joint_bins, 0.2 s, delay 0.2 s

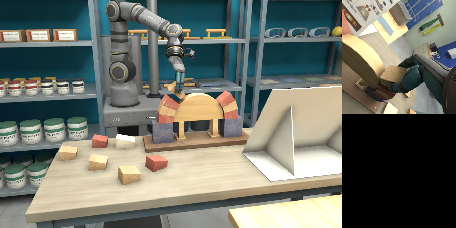R joints -65 -7 -21 121 -44 50 65, 388 191 220, 0 -14 -99, 100 -1 0, 44, tips 12 12 104, 17 68 105, 3 69 106. Torso joints 583. Base. Camera 1329 -2 423, -94 17 -30, 18 98 -1

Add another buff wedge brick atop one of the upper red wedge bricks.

129 129 128 132 126 124 131 94 128 128 128 128 128 128 128 128 128 128 128 128 128
